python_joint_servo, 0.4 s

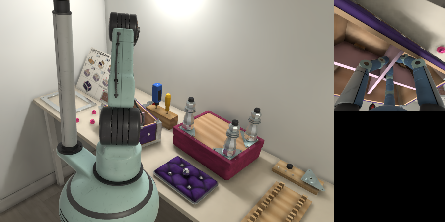R joints -49 45 103 -6 25 -22, 332 395 97, 3 5 -100, 25 97 6, 18, tips 0 -10 147, 17 12 147, -17 12 147. Torso joints 321. Base. Camera -473 -566 903, 66 55 -51, 66 -75 6
arm.servo_j([-0.854, 0.792, 1.799, -0.097, 0.445, -0.381])
arm.gripper.move(0.018)
arm.move_thumb(0.000, -0.010, 0.147)
arm.move_index(0.017, 0.012, 0.147)
arm.move_middle(-0.017, 0.012, 0.147)
torso.move(0.321)
base.move(0.000, 0.000, 0.000)

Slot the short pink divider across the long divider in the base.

arm.servo_j([-0.859, 0.739, 1.808, -0.090, 0.488, -0.385])
arm.gripper.move(0.048)
arm.move_thumb(0.000, -0.030, 0.146)
arm.move_index(0.028, 0.016, 0.147)
arm.move_middle(-0.029, 0.017, 0.147)
